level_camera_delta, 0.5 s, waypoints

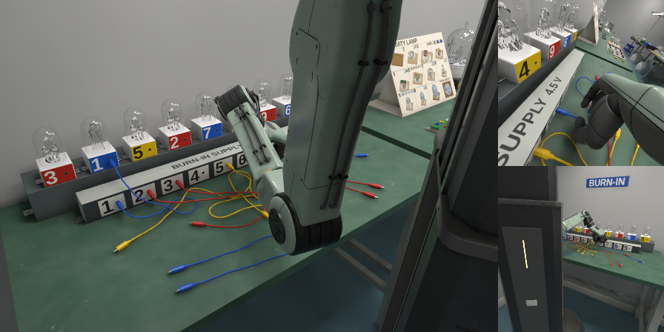R 37 504 893, -13 97 22, 85 -1 53, 12, tips 22 34 129, 23 79 131, 8 52 89, -13 48 79. Base. Camera 554, 0 51 86, 100 0 0

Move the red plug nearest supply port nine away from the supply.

R581490524504557502499t500501500i500500499m500500500r500501499 B500500500
